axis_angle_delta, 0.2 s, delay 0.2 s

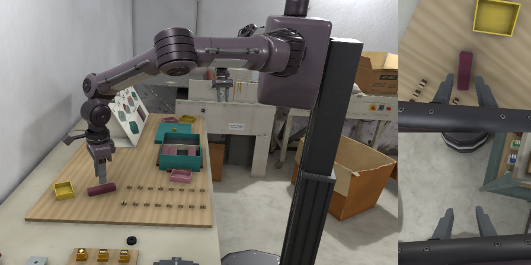R 360 -636 73, -16 25 -96, 84 55 0, 38. L 565 347 72, 0 -1 -100, 71 -70 0, 38. Base. Camera 85 1108 592, 21 -90 -38, -97 -25 6

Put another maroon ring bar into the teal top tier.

right position: 0.0 0.0 0.0
left position: 0.0 0.0 -2.4; rotation: 0.69 -0.22 -0.69 0.7
base: 0.0 0.0 0.0
